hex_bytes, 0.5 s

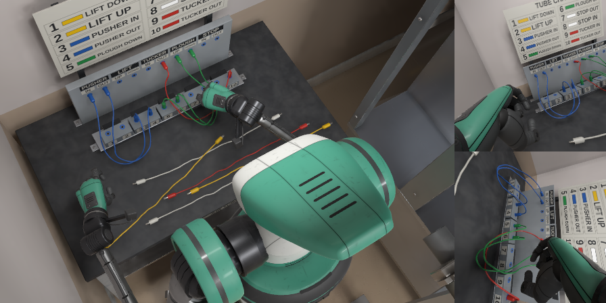R 49 1335 765, 5 76 65, -99 -6 15, 9, tips 17 30 107, 18 65 108, 7 43 74, -10 40 66, -22 39 59. L -257 1349 481, 13 82 56, 48 44 -76, 9, tips 18 -30 106, 18 -65 107, 7 -43 74, -10 -40 66, -21 -39 59. Base. Camera 1492, 6 91 40, 100 -7 0

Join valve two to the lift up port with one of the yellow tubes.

9A675E7EB9AE7D4955E8180080080080080080080080080080080080080080080064898F79267A42266BE78800800800800800800800800800800800800800800800800800800
